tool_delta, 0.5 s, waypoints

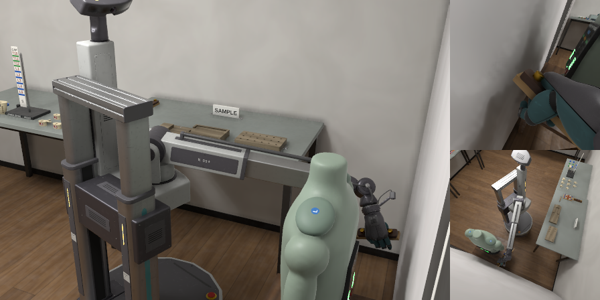R 605 986 1410, 48 88 -6, -25 7 -97, 0, tips 17 47 112, 20 32 75, 5 29 74, -6 28 67, -15 22 67. Base. Camera 1673, 1 40 92, 100 -2 0

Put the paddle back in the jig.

R501502499501498501500t499501499i498499502m500499500r500500497l503500497 B500500500
